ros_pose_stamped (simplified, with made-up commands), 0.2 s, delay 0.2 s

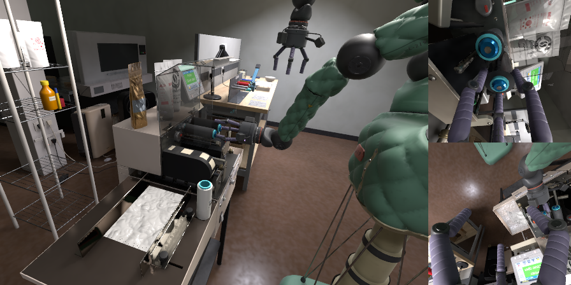R 471 -154 1300, 0 0 -100, 0 100 0, 102. L 688 -19 1079, 100 -3 -3, 4 27 96, 51. Camera 484 745 1394, 24 -87 -43, -95 -31 8
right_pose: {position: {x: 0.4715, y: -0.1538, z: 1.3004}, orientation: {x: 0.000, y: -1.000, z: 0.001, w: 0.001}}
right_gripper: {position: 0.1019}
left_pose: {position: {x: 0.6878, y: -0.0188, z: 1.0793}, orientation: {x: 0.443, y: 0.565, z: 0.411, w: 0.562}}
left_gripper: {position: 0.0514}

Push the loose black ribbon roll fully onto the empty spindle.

right_pose: {position: {x: 0.4715, y: -0.1544, z: 1.3008}, orientation: {x: 0.000, y: -1.000, z: 0.001, w: 0.001}}
right_gripper: {position: 0.1020}
left_pose: {position: {x: 0.6867, y: -0.0195, z: 1.0804}, orientation: {x: 0.446, y: 0.566, z: 0.406, w: 0.562}}
left_gripper: {position: 0.0667}
